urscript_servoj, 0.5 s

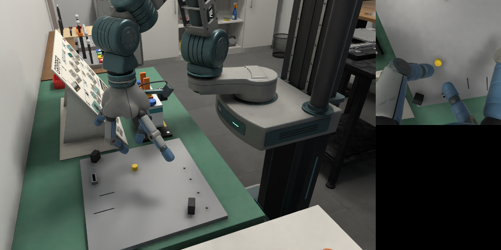R joints 17 -52 12 114 0 54 3, 498 142 948, -1 -1 -100, 85 52 -1, 26, tips 0 -23 157, 124 0 138, 0 22 157, -124 0 138. Torso joints 591. Base. Camera 576 738 1359, -30 -79 -53, -93 36 -1
servoj([0.3050, -0.9092, 0.2115, 1.9973, 0.0048, 0.9415, 0.0490])
rq_move(214)
set_thumb([0.000, -0.023, 0.157])
set_index([0.124, 0.000, 0.138])
set_middle([0.000, 0.022, 0.157])
set_ring([-0.124, 0.000, 0.138])
set_torso([0.591])
set_base([0.000, 0.000, 0.0000])

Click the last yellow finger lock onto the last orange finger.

servoj([0.3117, -0.9138, 0.3097, 2.0653, 0.0027, 0.7654, 0.0492])
set_base([0.000, 0.000, 0.0001])
